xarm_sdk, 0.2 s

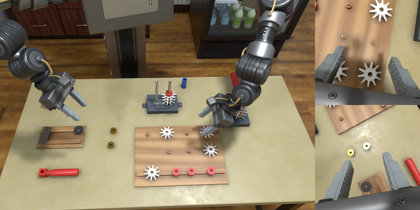R 485 -262 999, 25 43 -87, 87 -50 0, 47. L 578 150 877, -15 -48 -86, -96 29 0, 70. Base. Camera 1020 -176 1672, -57 19 -80, 29 96 2
right.set_servo_cartesian([485.3, -262.4, 998.8, -179.9, -29.9, 60.1])
right.set_gripper_position(363)
left.set_servo_cartesian([578.4, 149.7, 877.5, 179.7, -30.3, -106.5])
left.set_gripper_position(538)
base.move(0.0, 0.0, 0.0)

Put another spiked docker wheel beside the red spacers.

right.set_servo_cartesian([485.1, -262.5, 998.8, -179.9, -29.9, 60.1])
left.set_servo_cartesian([621.7, 163.3, 843.6, 180.0, -29.9, -105.1])
base.move(0.1, 0.0, 0.0)
